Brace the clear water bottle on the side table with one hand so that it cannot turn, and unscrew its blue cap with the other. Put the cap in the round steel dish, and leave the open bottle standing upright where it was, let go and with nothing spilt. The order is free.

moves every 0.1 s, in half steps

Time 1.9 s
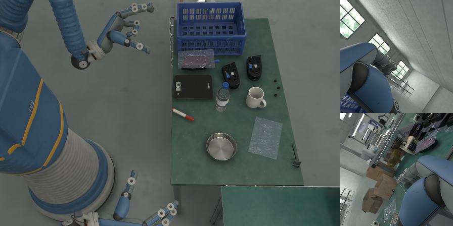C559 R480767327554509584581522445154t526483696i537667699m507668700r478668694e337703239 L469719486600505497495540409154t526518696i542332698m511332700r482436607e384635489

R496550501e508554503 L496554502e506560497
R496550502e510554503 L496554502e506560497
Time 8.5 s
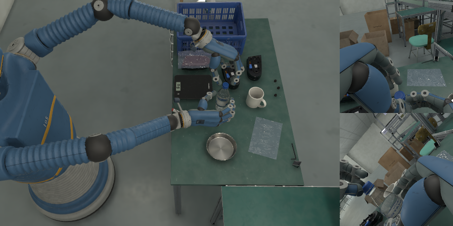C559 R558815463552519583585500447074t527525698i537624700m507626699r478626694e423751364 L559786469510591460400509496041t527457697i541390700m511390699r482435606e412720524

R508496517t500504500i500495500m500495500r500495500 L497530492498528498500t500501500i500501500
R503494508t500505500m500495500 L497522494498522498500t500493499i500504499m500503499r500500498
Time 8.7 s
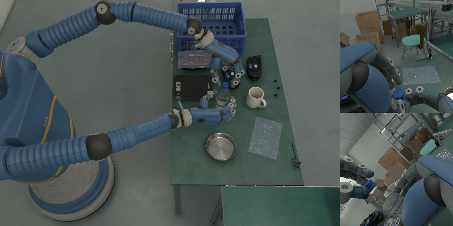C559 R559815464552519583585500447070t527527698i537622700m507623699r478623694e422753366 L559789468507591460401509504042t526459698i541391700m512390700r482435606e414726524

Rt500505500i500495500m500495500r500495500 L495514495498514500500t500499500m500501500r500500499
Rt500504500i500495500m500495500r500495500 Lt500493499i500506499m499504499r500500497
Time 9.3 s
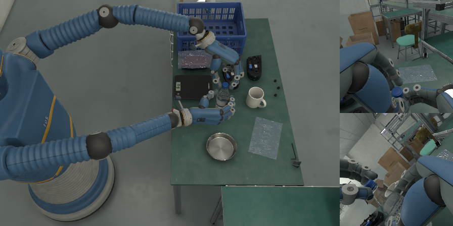C559 R559815465553519583584499446060t527531698i537618700m507617700r478615694e422753367 L559791468505591458401509509033t527454698i542396700m511394700r482435606e416731523

Rt502526494i500484497m500494498r500496499 Lt500497500m500505500
Rt503538490i500478495m501490497r500494499 Lt500496500i500507500m500506500
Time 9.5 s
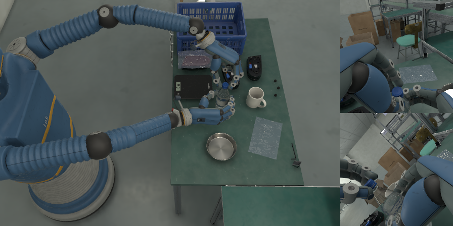C559 R559815465553519583584499446055t527535697i537616700m507616699r478615694e422753367 L559791468505591458401509509028t527452698i542400700m511398700r482435606e416731523

Rt503535491m500490497 Lt500495500i500506500m500506500
Rt502535491i500478495m500488497r500494499 Lt499500500i500501499m500505500
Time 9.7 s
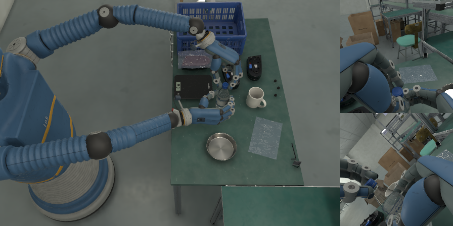C559 R559815465553519583584499446053t527536697i537615699m507615699r478614694e422753367 L559791468505591458401509509025t527452699i542401701m511401700r482435606e416731523

Li500500499m500506500
Rr500494499 Lt500497499i500504499m500501499
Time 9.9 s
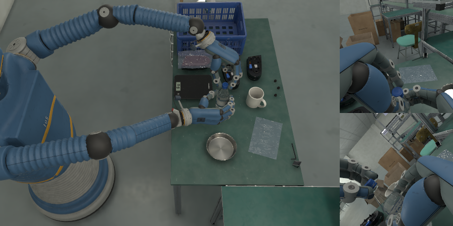C559 R559815465553519583584499447053t527536697i537614699m507615699r478613694e422753367 L559791468505591458401509509025t526453698i542401700m511403700r482435606e416731523

Lt501482496i499511498m499506497r500500498
Lt503471492i498516496m499510495r500500495
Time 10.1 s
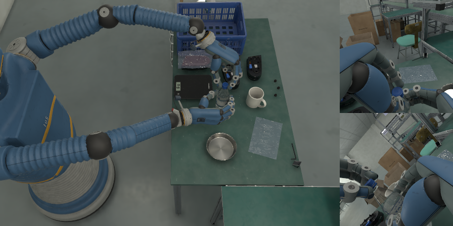C559 R559815465553519583584499447053t527536697i537614699m507614699r478613694e422753367 L559791468505591458401509509022t526451698i542403700m511404699r482435605e416731523

L494496499500496498500t503471491i497515495m499511495
R496498499 L494494497500486498500t503471491i497516495m500512495r500500495
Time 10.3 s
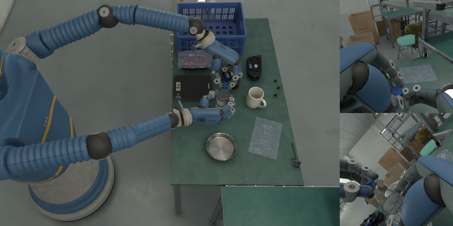C559 R559815465553519583584499447053t527536697i537614699m507614699r478613694e422753367 L559791468505591458401509507020t526449698i542402700m511404699r482435602e416731523

R496500499 L494494497500474498500t503470490i497517494m500513495r500500495
R496502497 L491494495502462500500t504467488i496519493m499514493e489452489
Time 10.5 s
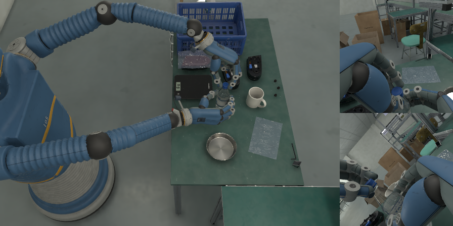C559 R559815465553519583585499447053t527536697i537614699m507614699r478613694e422753367 L559791468509591459400509500020t525449698i543403700m511403699r482435598e414728525

L489494493502456500500t505463487i496521493m499516493r500499496e488436471
R496502497 L491494493502454500500i496520493m499517492r500499496
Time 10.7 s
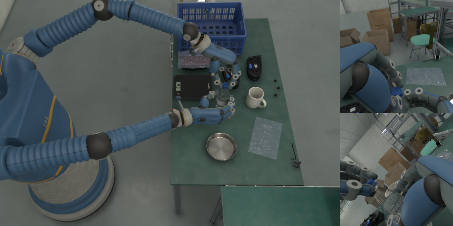C559 R559815465552519583585499447053t527536697i537614699m507614699r478613694e422754367 L559791467514591460401509487019t523448697i543404700m511402700r482435596e412721525

L491496493502452500500r500499496
L491496495502452500500t510465487m499519491r500499496
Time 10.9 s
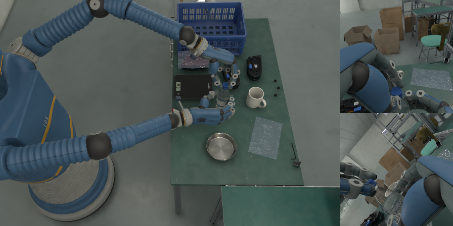C559 R559815465552519583585499447053t527536697i537614699m507614699r478613694e422754367 L559791467519590462404509474019t520448697i543404700m511401700r482434594e410713521

R496502497 L491496495502452500500
L493496495504450499500t513466488m498521491r500498497
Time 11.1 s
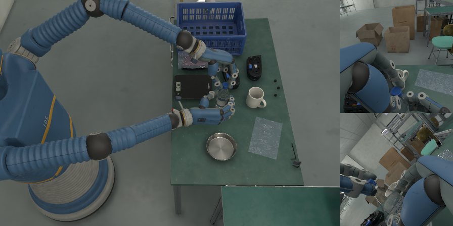C559 R559815465552519583585499447053t527536697i537614699m507614699r478613694e422754367 L558791467523590464408509462019t519446696i543404700m511400700r482433592e409706513

L493494495504450499500
L495494495504448501500t516467489m498523490r499498499
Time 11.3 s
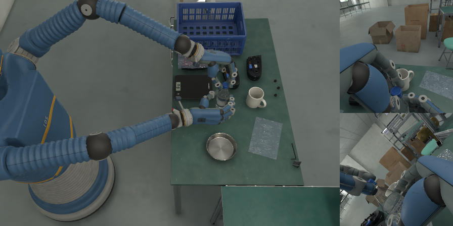C559 R559815465552519584585499448053t527536697i537614699m507614699r478613694e422754367 L558791467528590468414509450017t517445696i543404700m510400701r482432590e407700503

L495494495504448499500e509506382
L495494495504448499500t520468489i495520492
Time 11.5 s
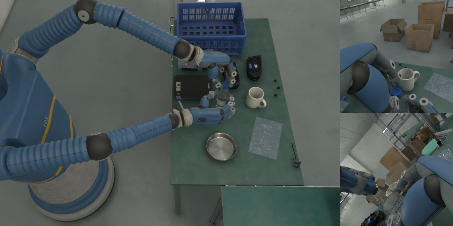C559 R559815465551519584585499448053t527536697i537614700m507615699r478613694e422754367 L558790467531591472421508439016t515445695i543405700m510400701r481431590e407698494

L495496495504448499500
L495496495502448500500t524468490m500524489
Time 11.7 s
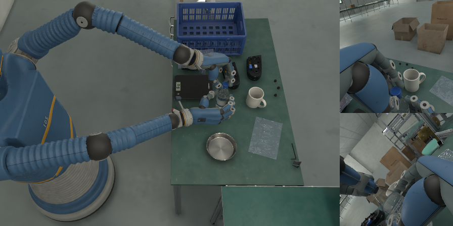C559 R559815465551519584586499448053t527536697i538614700m507615699r478614694e422754367 L558790467534591477430509429016t515445695i543406700m510400701r481431590e407698487

R495504495 L495496493502446500500
L497496492502446498500t525468489
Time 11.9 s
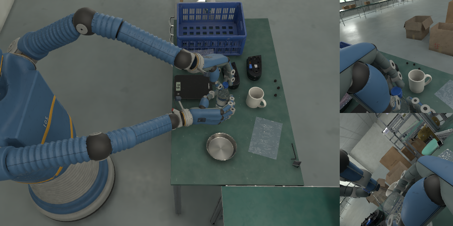C559 R559815465551519584585499448053t527536697i537615700m507615699r478613694e422754367 L558791467537591482441508420019t524448697i544403700m511404699r481431590e407700480

L497494490502446498500
Ri499478495m501490497r501494498 L497492488504450498500t510463486i494523491m499514493
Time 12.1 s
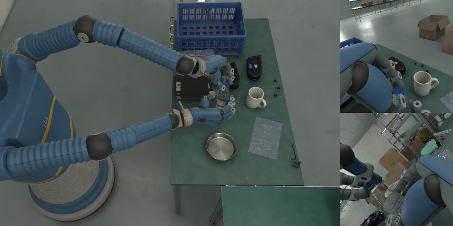C559 R559815465552519583585499447053t529536697i537615700m507614699r478612694e422754367 L559791467540591488453509412019t534450698i543403700m511409697r481431590e408704473

L494492487502454500500t503462486m499510495
L495492489502462500500
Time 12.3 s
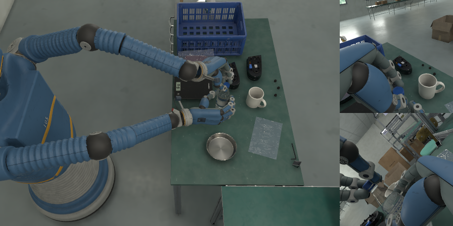C559 R559815465553519583585499447052t529536697i537615700m508614699r479612693e422754368 L559791467541591494465509407019t534450698i542402700m510409697r481431590e410710468

R494502499 L493492491500474500500
R494502499 L493494493
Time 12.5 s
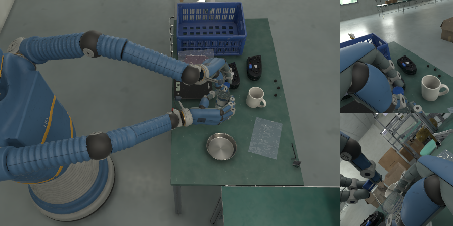C559 R559815465553519583584499446052t529536697i537615700m508614699r479612693e422754368 L559791467541591497472510404019t533450698i541402700m510409697r481431590e412715464

Rt499534491r500496499 Lt502462486i497523492m500509496
hold
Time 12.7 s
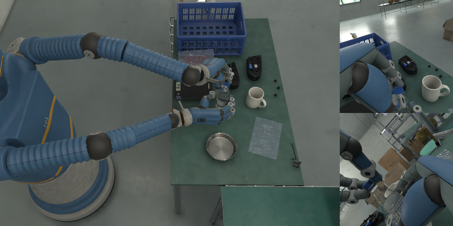C559 R559815465553519583584499446052t529536697i537615700m508614699r479612693e422754368 L558791466541591498473509404019t533450698i542402700m510409697r481431590e413717464

hold
Lt501471490i497518494m500507497
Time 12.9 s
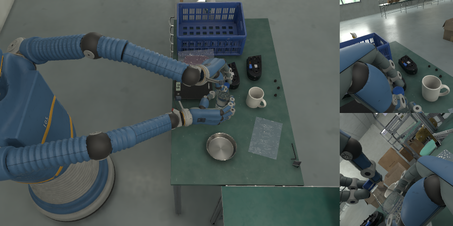C559 R559815465553519583584499446052t529536697i537615700m508614699r478612693e422754368 L558791466541591497473509404019t533450698i543402700m510409697r481431590e413717464

Lt500490497i498506498m500502499
Lt500501500i499499500m500499500
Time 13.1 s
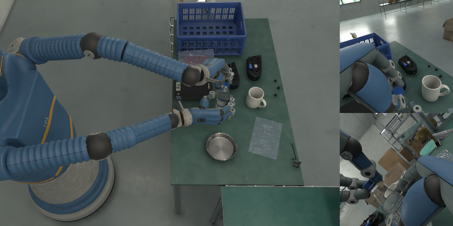C559 R559815465553519583584499446052t529536697i537615700m508614699r478612693e422754368 L558791466541591497473509404020t533451698i543402700m510409697r481431590e413717464

Lt501502500i499498500m500498500
Lt501503500i500497500m500497500
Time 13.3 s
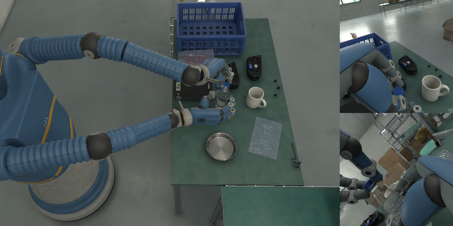C559 R559815465553519583584499446052t529536697i537615700m508614699r478612693e422754368 L558790466541591497473509404024t533453699i542400701m510407697r481431590e413717464

Lt501503500i500496500m500496500
Rt498534491 Lt497505499i500494499m500490501r501503507
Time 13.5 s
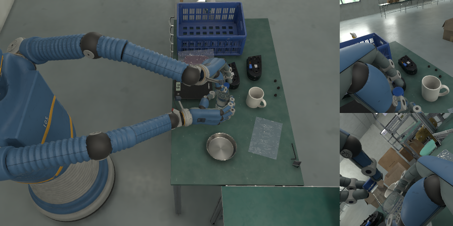C559 R559815465553519583584499446053t529536697i537615700m508614699r478612693e422754368 L558790466541591497473509404028t533455699i542398700m510404697r481431590e413717464

Lt495502500i500496500m501488502r501502508
Lt494500499i500498499m501488502r500502508
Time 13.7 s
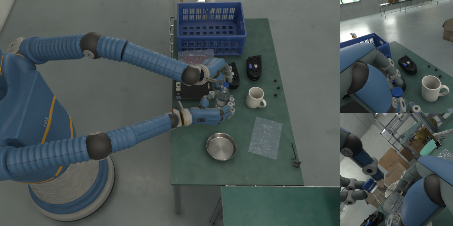C559 R559815465553519583584499446053t528536697i537614700m508614699r478612693e422754368 L558790466541591497473509404036t530457698i542394700m511396699r482434597e413717464

Lm501496501r500501509
L496498501500502500500t498502500i500498500m500498501r500502508
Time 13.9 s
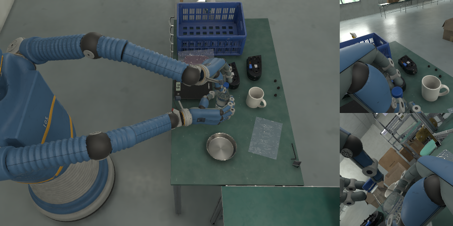C559 R559815465553519583584499446053t528536697i537614700m508614699r478612693e422754368 L558790466541591497473509404036t527456698i542395699m511393699r481435602e413717464

L496496502502516500500
L497496504502534500500m500499500
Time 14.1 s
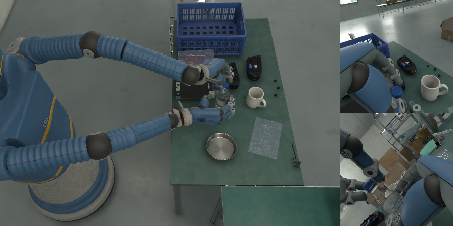C559 R559815465553519583584499446053t528536697i537614700m508614699r478612693e422754368 L559790466541591496469510405039t527458698i542393700m511392700r482436606e412716464

L499494506500556498500r500500501
L497494508498574500500e481424605
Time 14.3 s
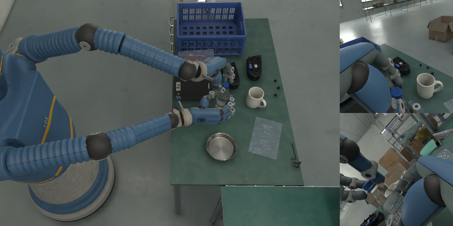C559 R559815465553519583584499446053t528536697i537614700m508614699r478612693e422754368 L559791467540591490454510412040t527458698i542393700m511392700r481436606e410709468

L497494506498584500500e489442636
L497494504498588500500
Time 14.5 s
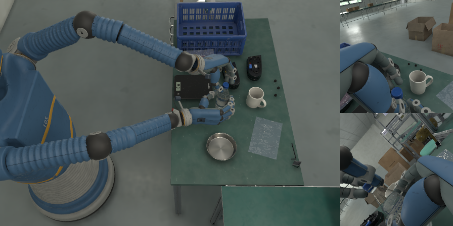C559 R559815465553519583584499446053t528536697i537614700m508614699r478612693e422754368 L559791467536591481435510425040t527458698i542393700m511392700r481436606e408701477

L498494502498584500500
L500492502496576499500
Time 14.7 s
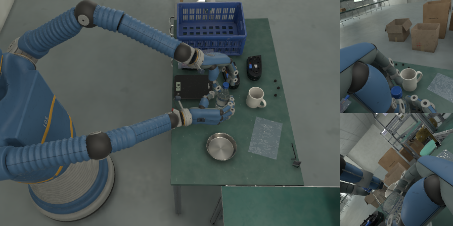C559 R559815465553519583584499446053t528536697i537614700m508614699r478612693e422754368 L559791466529592473419509443040t527458698i542393700m511392700r481436606e407699490

L502490502496568499500
L502490504496564497500t500498500i499502500m500501500
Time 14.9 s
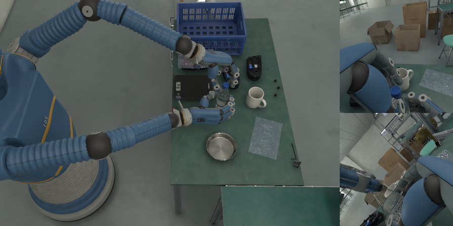C559 R559815465553519583584499446053t528536697i537614700m508614699r478612693e422754368 L559791466523592468409509459040t527458698i542393700m511392700r481436606e408702503

Rt498534491 L505490505496560497500t500494499i499504499m500502499r500500498
R496502497 L505490507496558497500t500498500i500502500m500501500r500500501
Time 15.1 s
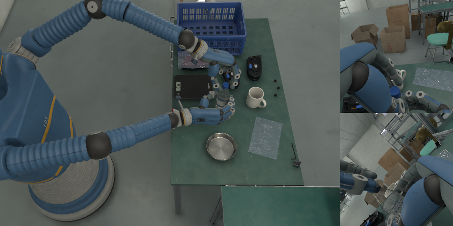C559 R559815465553519583584499446053t528536697i537614700m508614699r478612693e422754368 L559791465517592465404509475035t527455698i541395700m511393699r481435605e410709513

L505490509496558499500t500495499i500503499m500502499r500500498
L503492510494554499500t499497500i500504500m500504500r500500501
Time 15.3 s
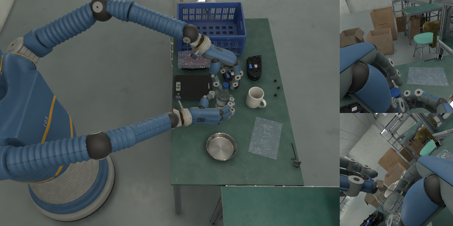C559 R559815465553519583584499446053t528536697i537614700m508614699r478613693e422754367 L559790466511592463401508491033t527454698i542396699m511394699r481435605e413718520

R498502496 L499496508494548499500i500505500
L497500506494532497500t500498501m500503501
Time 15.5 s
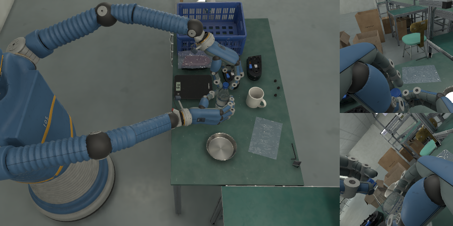C559 R559815465553519583584499446053t528536697i537614700m508614699r478613693e422754367 L559790466506592461400508505028t527452698i542399700m511397699r481436606e415727521

Lt500502500i500504500m500504500
R496502499 L494500501i500505500m500504500
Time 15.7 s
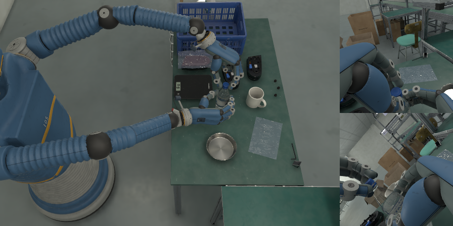C559 R559815465553519583584499446053t528536697i537614700m508614699r478613693e422754367 L559790467505591459401509509027t527453698i542401700m511399699r481436606e416731521

R496502499 L494496499498496498500i500505500m500505500
L493496495500480500500i500499500m500504500
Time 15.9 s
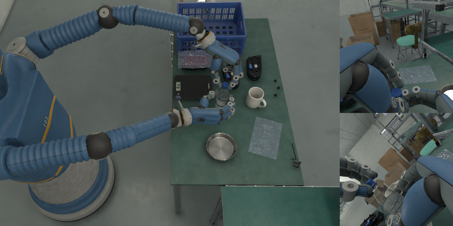C559 R559815465553519583584499446053t527536697i537614700m508614699r478613693e422754367 L559790467505591459401509508026t526454698i542404700m511401699r481436606e416731522

L493496495500464500500i500498500m500505500
L491496493500452500500t500496499i500503499m500501499r500500499e482432486
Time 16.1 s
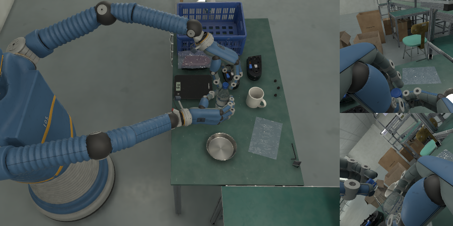C559 R559815465553519583584499446053t527536697i537614700m508614699r478613693e422754367 L559790467510591459400509497027t526455698i542402700m511402700r481435606e415727523

L489496493502448500500t501491498i499506498m500502498r500500496e483420460
L487496494502446500500t501486497i499508498m499504497r500500495e485414429
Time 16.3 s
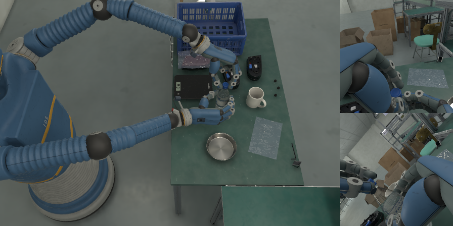C559 R559815465553519583585499447053t527536697i537614700m508614699r478613693e422754367 L559790466516590460402509482023t526452697i542405699m511401699r481435604e412719523

L489496491502444500500t501489498m499506498r500500495e489416397
R498502496 L489494493504440501500r500500495e493428368
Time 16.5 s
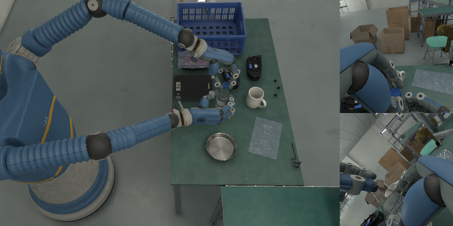C559 R559815465553518583585499447053t527536697i537614700m508614699r478613693e422754367 L559790466522590462406509467022t526451697i542405699m511401699r482435601e410710517

L491494493504436501500m500507498r500499495
L491494493504430501500r500499495
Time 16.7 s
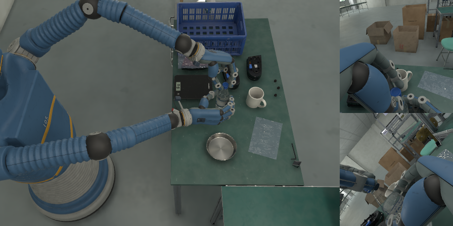C559 R559815465552518583585499447053t527536697i537614700m508614699r478613693e422754367 L559790466528590466413508451022t526450697i542405699m511401699r481435597e408702506

L493494491506420501500t502492498r500499496
R498502498 L493494489506412501500r500499496
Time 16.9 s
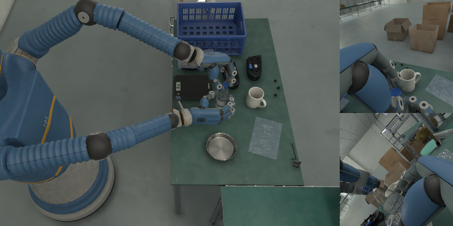C559 R559815465552518583585499447053t527536697i537614700m508614699r478613693e422754367 L559790467534590473426508433022t526451697i542405699m511401699r481434595e407699493

L492494487506408501500r500499496
L492494485506414501500
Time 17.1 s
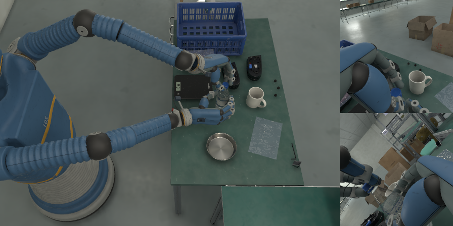C559 R559815465552518583585499447053t527536697i537614700m508614699r478613693e422754368 L559790467539591483446508416022t527452697i542406699m511402699r481433592e408701479

L492494485506428501500t501490498r500498497
L490494485504446501500t500494499i499503500m500503499r500499499
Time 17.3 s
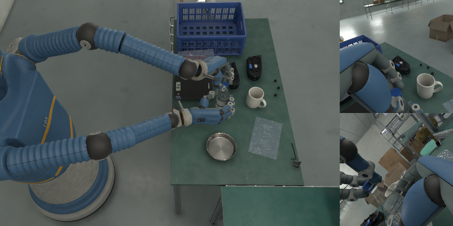C559 R559815465553519583585499447053t527536697i537614700m508614699r478613693e422754368 L559790467541591492464508407022t527452697i542406699m511402699r481432591e410709469

R496502499 L491494489504468499500t500499500i500501500m500501500r500500501
Lt500501500i500499500m500499500
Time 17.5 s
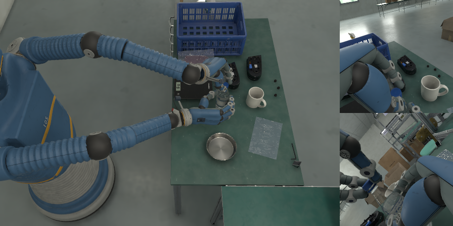C559 R559815465553519583584499446053t527536697i537614700m508614699r478613693e422754368 L559790466541591497473509404023t526452698i542405700m511401700r481433591e413717464

Lt500503500i500498500m500498500
L494496497t500504499i500496499m500497499r500501501
